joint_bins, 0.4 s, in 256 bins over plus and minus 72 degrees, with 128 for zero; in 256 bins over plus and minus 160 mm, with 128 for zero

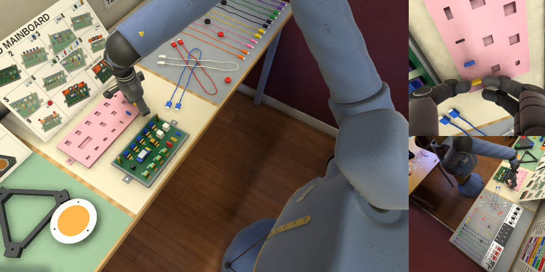R joints 137 9 -138 103 -53 34 -165, 770 -63 757, 6 -14 -99, 93 -36 10, 21, tips 0 -23 159, 15 21 160, -15 21 160. Torso joints 321. Base. Camera 235 357 1618, 27 -44 -85, -83 -56 3

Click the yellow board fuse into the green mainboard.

127 127 127 125 127 132 126 22 128 132 128 128 125 128 128 124 128 128 128 128 128
